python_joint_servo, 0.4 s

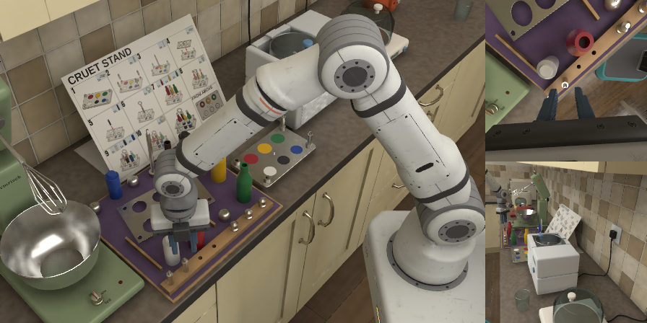R joints 0 30 108 -1 42 82, 568 -6 107, -1 -2 -100, -99 -16 1, 28. Torso joints 580. Base. Camera 449 650 1011, 0 -71 -70, -100 -1 1
arm.servo_j([0.007, 0.532, 1.885, -0.022, 0.733, 1.424])
arm.gripper.move(0.028)
torso.move(0.580)
base.move(0.000, 0.000, 0.000)

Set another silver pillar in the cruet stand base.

arm.servo_j([0.004, 0.558, 1.891, -0.018, 0.692, 1.435])
